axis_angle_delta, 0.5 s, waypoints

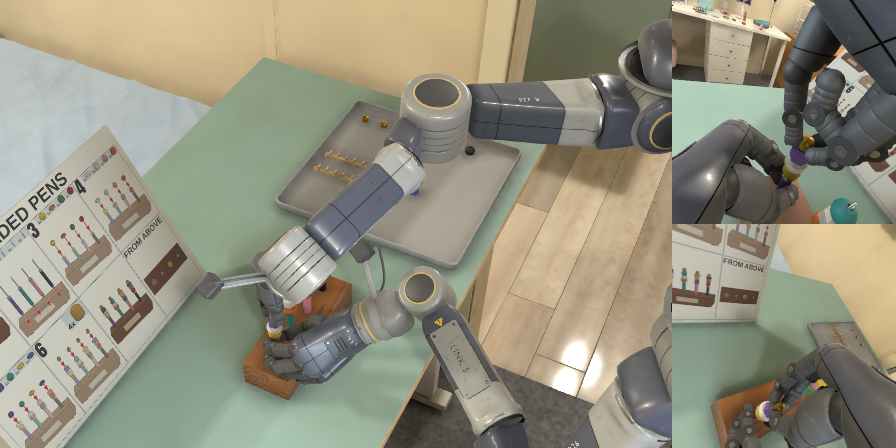R 575 17 155, 0 1 -100, 36 -93 -1, 5, tips 14 35 124, 24 55 125, 7 57 125, -10 41 61, -22 40 55. L 578 15 86, 73 -37 -57, -46 -89 0, 4, tips 15 -37 124, 21 -55 125, 4 -59 125, -12 -49 120, -27 -53 109. Base. Camera 393 808 1111, 9 -71 -70, -99 -12 0

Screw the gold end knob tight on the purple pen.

right position: 0.2 0.0 0.0; rotation: 0.00 0.00 1.00 28.1; gripper: 0.4; thumb: 0.1 0.0 0.0; index: -0.1 0.1 0.0; middle: 0.0 0.0 0.0; ring: 0.0 0.0 0.0; little: 0.0 0.0 0.0
left position: 0.0 0.0 0.0; rotation: 0.26 0.02 0.97 0.1; gripper: 0.0; thumb: 0.1 -1.5 -0.6; index: -0.1 0.6 -0.2; middle: 0.1 0.9 -0.4; ring: 0.0 0.0 0.0; little: 0.0 0.0 0.0
base: 0.0 0.0 0.0
